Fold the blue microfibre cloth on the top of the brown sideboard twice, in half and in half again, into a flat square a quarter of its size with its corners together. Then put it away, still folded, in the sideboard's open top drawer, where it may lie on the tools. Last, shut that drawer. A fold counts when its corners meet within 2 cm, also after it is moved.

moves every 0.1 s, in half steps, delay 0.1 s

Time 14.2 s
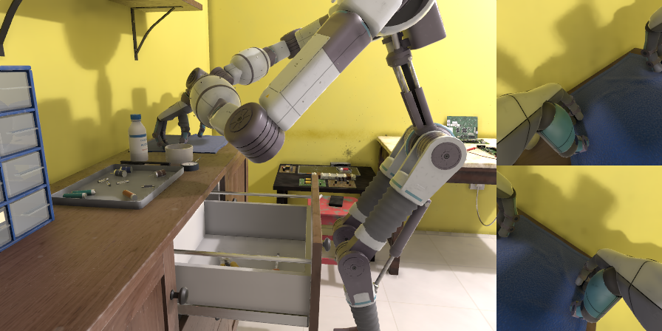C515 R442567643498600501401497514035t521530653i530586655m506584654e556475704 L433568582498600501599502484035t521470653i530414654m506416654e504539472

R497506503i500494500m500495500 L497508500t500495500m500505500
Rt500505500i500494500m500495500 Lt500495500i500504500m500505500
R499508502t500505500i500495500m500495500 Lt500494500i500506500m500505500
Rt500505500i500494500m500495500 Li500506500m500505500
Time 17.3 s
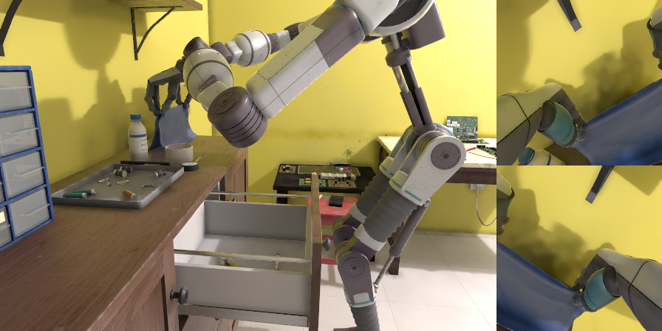C515 R430533645476597504404476515000t522546654i531564655m507564654e560466707 L421535584477597504596524485000t520455654i528435655m505437655e494528474

R543488494503500518500 L542490493503502518500
R568526488503500512500 L567524487503500512500
R580546487501500508500e556514514 L580548487501500508500e545538467
R580550487501500508500e552512511 L578550489499500507500e543534465
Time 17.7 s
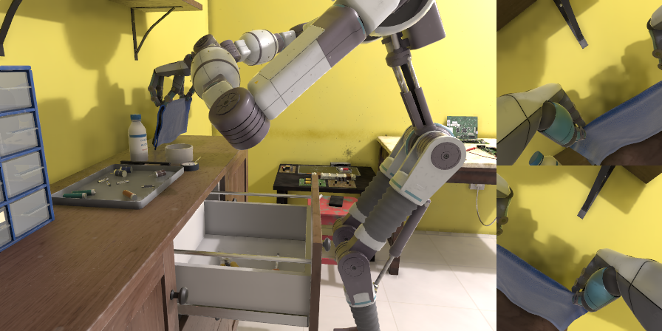C515 R434528644465594506408465515000t522546654i531565655m507564655e568467710 L425529583465594506592535485000t520454654i528435655m505437656e497531470

R576550489502500507500 L574550488501500506500e545532469
R576556489501500506500 L572554486501500506500e547536471
R570552489501500506500 L568554488501500508500e547532471
R567558490501500506500 L564556490501500508500e547532474
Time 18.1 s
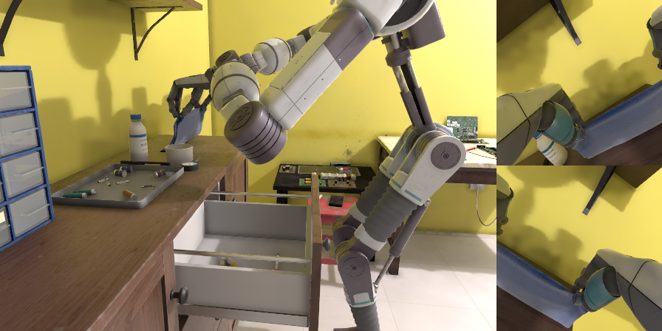C515 R452539641459591507410458514000t522547654i532565655m507564655e578470712 L442540580460591507590541485000t520454654i528435655m505437656e506538463

R563556492501500508500 L562556490501500508500e548530475
R563556492501500508500 L563556489501500506500e548528475
R562552490501500508500 L562552490501500508500m502513493e547526476
R559552491501500508500 L560550489502500510500e547522476
